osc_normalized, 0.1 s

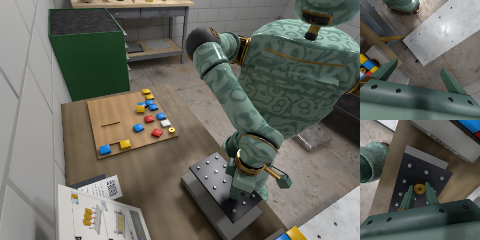R 549 -78 118, 0 0 -100, 100 4 0, 27. L 507 356 257, 0 0 -100, 0 100 0, 110. Base. Camera 882 -148 625, -70 -25 -67, -40 91 7

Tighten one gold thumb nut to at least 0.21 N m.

[0.002, 0.001, 0.000, 0.000, 0.000, 0.311, 0.30, 0.000, 0.000, 0.000, 0.000, 0.000, 0.000, -1.00, 0.000, 0.000, 0.000]
